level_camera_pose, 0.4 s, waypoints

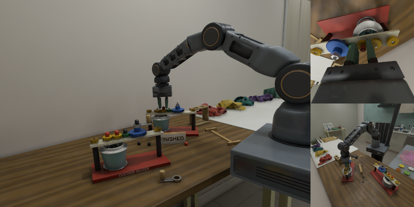R 29 212 1012, 0 100 0, -99 0 14, 23. Base. Camera 365, -1 19 98, 100 6 0
R507553503500600500401500514023 B500500500

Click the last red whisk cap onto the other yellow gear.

R512549492500600500401500512030
